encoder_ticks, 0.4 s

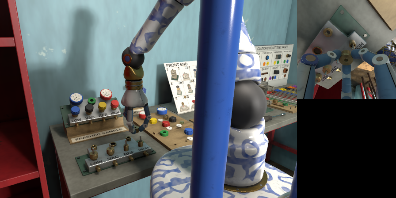R joints 9 20 39 126 -20 40 -159, 381 154 87, 0 0 -100, -92 -40 0, 20, tips 0 -20 146, 16 9 146, -14 8 146. Torso joints 514. Base. Camera -306 328 407, 91 -30 -29, -31 -95 -1
2146,2281,2490,3482,1816,2499,237,20,0,-20,146,16,9,146,-14,8,146,514,0,0,2048

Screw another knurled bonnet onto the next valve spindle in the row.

2296,2426,2784,3472,1575,2588,78,6,0,-6,139,-2,-1,136,3,-2,136,515,0,0,2048
